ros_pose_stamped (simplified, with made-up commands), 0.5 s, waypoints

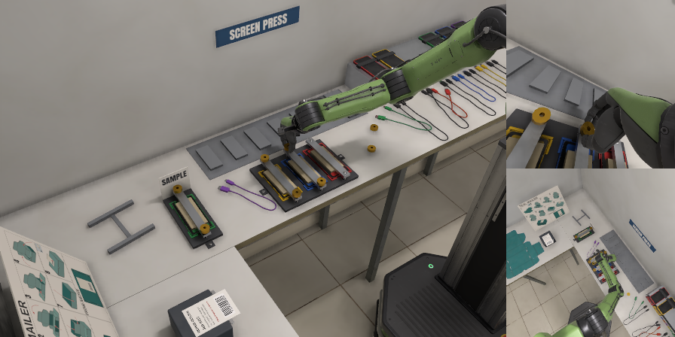R 403 -527 57, 0 0 -100, -26 -97 0, 19, tips 15 28 124, 23 63 125, 7 61 125, -10 43 56. Base. Camera 1117 437 1128, -37 -61 -70, -85 52 -1
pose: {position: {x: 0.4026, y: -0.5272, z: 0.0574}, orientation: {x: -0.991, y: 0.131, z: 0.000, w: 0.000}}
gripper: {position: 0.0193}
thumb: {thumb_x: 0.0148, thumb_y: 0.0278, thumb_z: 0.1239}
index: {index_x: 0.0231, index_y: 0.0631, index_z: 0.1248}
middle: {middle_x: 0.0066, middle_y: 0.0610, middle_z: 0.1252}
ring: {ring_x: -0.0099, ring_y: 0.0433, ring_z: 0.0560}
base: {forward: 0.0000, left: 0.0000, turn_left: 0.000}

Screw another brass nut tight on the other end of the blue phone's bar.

pose: {position: {x: 0.4025, y: -0.5273, z: 0.0640}, orientation: {x: -0.991, y: 0.131, z: 0.002, w: -0.001}}
gripper: {position: 0.0045}
thumb: {thumb_x: 0.0156, thumb_y: 0.0382, thumb_z: 0.1215}
index: {index_x: 0.0223, index_y: 0.0580, index_z: 0.1236}
middle: {middle_x: 0.0063, middle_y: 0.0564, middle_z: 0.1237}
ring: {ring_x: -0.0099, ring_y: 0.0434, ring_z: 0.0560}
base: {forward: 0.0002, left: 0.0000, turn_left: 0.000}
